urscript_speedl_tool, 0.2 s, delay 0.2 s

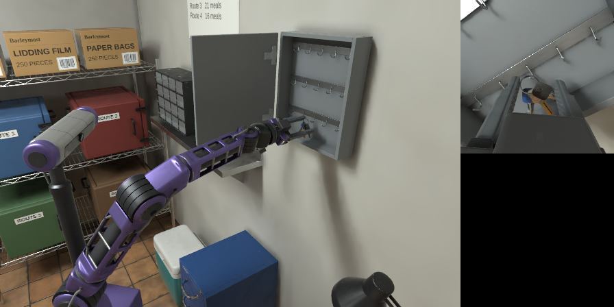R 251 354 985, 84 1 54, 43 60 -68, 44. Camera 1731, 0 42 91, 100 1 0

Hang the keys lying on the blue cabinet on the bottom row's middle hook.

speedl(in_tool([0.000, 0.000, 0.000, 0.00, 0.00, 0.00]), a=5)
rq_move(146)
